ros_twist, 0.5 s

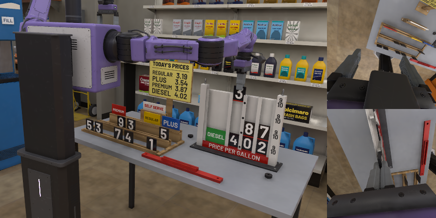R 437 -595 330, 0 0 -100, -98 18 0, 5. L 530 180 564, 0 0 -100, 0 -100 0, 94. Base. Camera -872 -810 558, 88 39 -26, 42 -91 4

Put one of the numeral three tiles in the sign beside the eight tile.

right_twist: {linear: {x: 0.001, y: 0.000, z: -0.004}, angular: {x: 0.00, y: 0.00, z: 0.01}}
right_gripper: {position: 0.006}
left_twist: {linear: {x: 0.000, y: 0.000, z: 0.000}, angular: {x: 0.00, y: 0.00, z: 0.00}}
left_gripper: {position: 0.094}
cmd_vel: {linear: {x: 0.000, y: 0.000}, angular: {z: 0.000}}
